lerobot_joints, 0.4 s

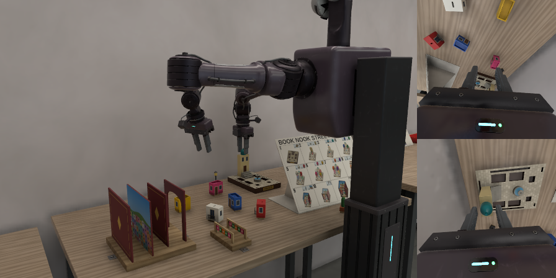R joints 94 -3 -124 44 -67 27 -127, 617 -45 155, 0 0 -100, -100 2 0, 39. L joints 113 78 -114 116 -71 13 59, 430 293 244, 10 -29 -95, 94 34 0, 38. Torso joints 790. Base. Camera -687 969 532, 83 -52 -19, -53 -85 -2
{"right_j1.pos": 94.0, "right_j2.pos": -3.4, "right_j3.pos": -123.9, "right_j4.pos": 44.0, "right_j5.pos": -67.5, "right_j6.pos": 26.6, "right_j7.pos": -127.4, "right_grip.pos": 35, "left_j1.pos": 112.7, "left_j2.pos": 78.4, "left_j3.pos": -114.0, "left_j4.pos": 116.3, "left_j5.pos": -71.1, "left_j6.pos": 12.9, "left_j7.pos": 59.0, "left_grip.pos": 34, "t1.pos": 790.3, "forward.pos": 0.0, "left.pos": 0.0, "turn_left.pos": 0.0}

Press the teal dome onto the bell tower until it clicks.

{"right_j1.pos": 93.3, "right_j2.pos": -3.4, "right_j3.pos": -124.1, "right_j4.pos": 43.6, "right_j5.pos": -66.9, "right_j6.pos": 26.4, "right_j7.pos": -127.5, "right_grip.pos": 35, "left_j1.pos": 112.7, "left_j2.pos": 78.4, "left_j3.pos": -114.0, "left_j4.pos": 116.3, "left_j5.pos": -71.1, "left_j6.pos": 12.9, "left_j7.pos": 59.0, "left_grip.pos": 34, "t1.pos": 790.4, "forward.pos": 0.0, "left.pos": 0.0, "turn_left.pos": 0.0}
